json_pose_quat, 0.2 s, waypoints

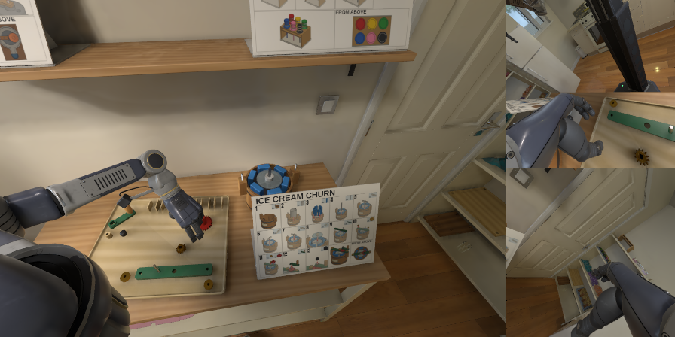R 357 -401 1280, 26 -33 -91, 89 -29 36, 96, tips 15 -12 123, 21 106 124, 4 106 125, -13 107 122, -28 104 102. L 361 302 1023, 0 0 -100, 40 92 0, 48, tips 15 -15 124, 24 -78 125, 7 -78 125, -10 -40 66, -21 -39 60. Base. Camera 111 23 1598, 69 20 -69, 28 -96 0
{"right": {"position": [0.357, -0.401, 1.280], "rotation": [0.215, 0.804, 0.554, 0.014], "gripper": 0.096, "thumb": [0.015, -0.012, 0.123], "index": [0.021, 0.106, 0.124], "middle": [0.004, 0.106, 0.125], "ring": [-0.013, 0.107, 0.122], "little": [-0.028, 0.104, 0.102]}, "left": {"position": [0.361, 0.302, 1.023], "rotation": [0.000, -0.204, -0.979, 0.002], "gripper": 0.048, "thumb": [0.015, -0.015, 0.124], "index": [0.024, -0.078, 0.125], "middle": [0.007, -0.078, 0.125], "ring": [-0.010, -0.040, 0.066], "little": [-0.021, -0.039, 0.060]}, "base": [0.000, 0.000, 0.000]}

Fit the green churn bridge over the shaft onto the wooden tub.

{"left": {"position": [0.346, 0.312, 1.020], "rotation": [0.001, -0.278, -0.961, 0.002], "middle": [0.007, -0.079, 0.125], "little": [-0.021, -0.039, 0.059]}}
